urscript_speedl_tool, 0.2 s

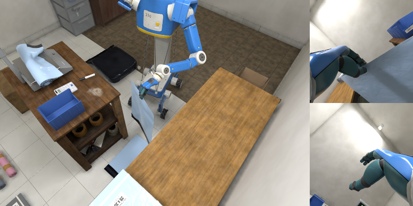R -327 434 986, -45 71 -55, -44 -71 -55, 78, tips 15 0 124, 21 93 126, 4 93 126. L -67 1042 758, -36 82 -45, 51 57 64, 2, tips 15 -41 123, 21 -55 125, 4 -61 124. Base. Camera 1967, 1 83 56, 100 -1 0

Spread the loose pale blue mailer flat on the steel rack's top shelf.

speedl(in_tool([-0.015, -0.034, 0.056, 0.00, 0.03, -0.03]), a=5) # right
rq_move(90) # right
set_thumb([-0.001, 0.057, 0.000]) # right
set_index([0.000, -0.057, 0.001]) # right
set_middle([0.000, -0.060, 0.000]) # right
speedl(in_tool([0.002, -0.032, -0.039, 0.00, 0.00, 0.00]), a=5) # left
rq_move(255) # left
set_thumb([0.000, 0.000, 0.000]) # left
set_index([0.000, 0.000, 0.000]) # left
set_middle([0.000, 0.000, 0.000]) # left
set_base([0.000, 0.000, 0.00])
